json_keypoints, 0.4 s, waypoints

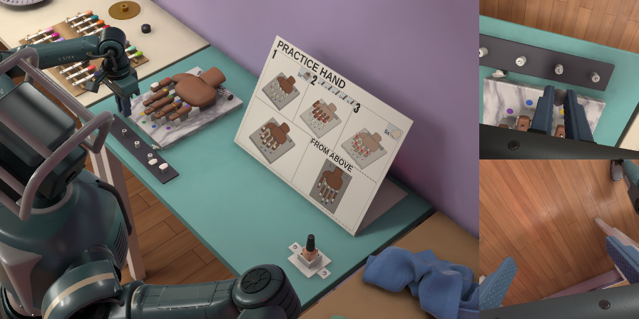R 57 -589 950, 0 0 -100, 0 100 0, 110. L 282 447 864, -1 0 -100, -26 97 1, 14. Base. Camera 32 -912 2045, 27 65 -72, 91 -41 -3
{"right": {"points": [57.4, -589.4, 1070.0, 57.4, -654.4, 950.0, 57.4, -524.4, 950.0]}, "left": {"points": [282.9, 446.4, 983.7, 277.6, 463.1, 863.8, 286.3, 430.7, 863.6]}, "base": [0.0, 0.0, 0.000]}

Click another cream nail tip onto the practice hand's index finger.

{"right": {"points": [57.5, -589.4, 1070.0, 57.5, -654.4, 950.0, 57.5, -524.4, 950.0]}, "left": {"points": [344.8, 482.0, 1007.1, 339.1, 495.9, 887.2, 346.3, 469.0, 887.0]}, "base": [0.3, -0.3, 0.000]}
